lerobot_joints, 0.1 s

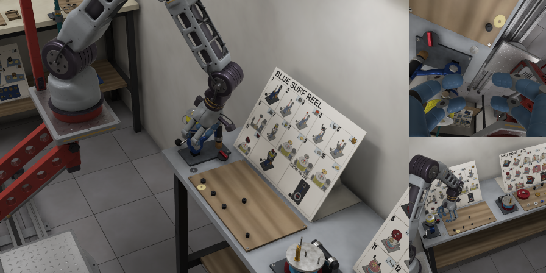R joints 53 34 113 6 56 97, 515 -318 138, -16 35 -92, -90 -44 -1, 36, tips 18 -26 131, 18 26 131, -18 25 130, -18 -25 131. Torso joints 481. Base. Camera -119 -1538 1105, 39 72 -58, 88 -47 1
{"j1.pos": 52.7, "j2.pos": 34.0, "j3.pos": 112.7, "j4.pos": 5.9, "j5.pos": 55.6, "j6.pos": 97.1, "grip.pos": 28, "thumb_x.pos": 18.0, "thumb_y.pos": -25.8, "thumb_z.pos": 130.7, "index_x.pos": 18.4, "index_y.pos": 26.0, "index_z.pos": 130.6, "middle_x.pos": -18.4, "middle_y.pos": 25.1, "middle_z.pos": 130.5, "ring_x.pos": -18.4, "ring_y.pos": -25.4, "ring_z.pos": 130.6, "t1.pos": 480.8, "forward.pos": 0.0, "left.pos": 0.0, "turn_left.pos": 0.0}

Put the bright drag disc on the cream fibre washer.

{"j1.pos": 55.3, "j2.pos": 39.5, "j3.pos": 113.9, "j4.pos": 13.8, "j5.pos": 50.2, "j6.pos": 104.3, "grip.pos": 28, "thumb_x.pos": 18.0, "thumb_y.pos": -25.8, "thumb_z.pos": 130.7, "index_x.pos": 18.4, "index_y.pos": 26.3, "index_z.pos": 130.8, "middle_x.pos": -18.4, "middle_y.pos": 24.8, "middle_z.pos": 130.6, "ring_x.pos": -18.4, "ring_y.pos": -25.8, "ring_z.pos": 130.5, "t1.pos": 480.7, "forward.pos": 0.0, "left.pos": 0.0, "turn_left.pos": 0.0}
